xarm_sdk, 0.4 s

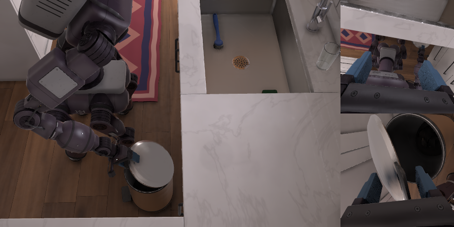R 274 -424 476, 63 -7 -78, -78 -5 -62, 69. L 553 -41 1189, 0 0 -100, 0 -100 0, 94. Camera 473 -1083 1971, -1 52 -85, 100 -1 -1
right.set_servo_cartesian([273.6, -423.8, 476.1, -141.3, -5.2, -90.1])
right.set_gripper_position(620)
left.set_servo_cartesian([552.8, -40.7, 1189.0, 179.9, 0.0, 0.0])
left.set_gripper_position(850)

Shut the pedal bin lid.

right.set_servo_cartesian([240.5, -433.8, 404.3, -136.0, -0.6, -85.0])
left.set_servo_cartesian([553.0, -41.0, 1188.9, 180.0, 0.0, 0.0])
